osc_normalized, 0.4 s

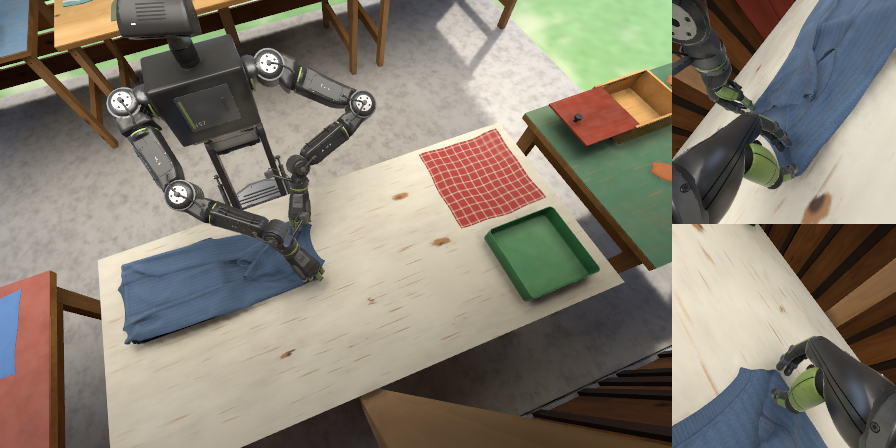R 603 134 44, 0 1 -100, 87 49 0, 26, tips 15 26 124, 24 68 126, 6 67 125, -10 40 66, -21 39 60. L 404 147 42, 0 0 -100, -91 42 0, 26, tips 15 -27 125, 24 -67 126, 7 -67 125, -10 -40 66, -22 -39 60. Base. Camera 974 129 1138, -42 12 -90, 35 94 -4

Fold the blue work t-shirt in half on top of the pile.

[-0.008, -0.051, -0.157, 0.000, 0.000, 0.000, 0.44, 0.000, 0.000, 0.000, 0.000, 0.000, 0.000, 0.000, 0.000, 0.000, 0.000, 0.000, 0.000, 0.000, 0.000, 0.000, 0.019, -0.030, -0.148, -0.001, 0.003, -0.013, 0.47, 0.000, 0.000, 0.000, 0.000, 0.000, 0.000, 0.000, 0.000, 0.000, 0.000, 0.000, 0.000, 0.000, 0.000, 0.000, 0.000, 0.000, 0.000]
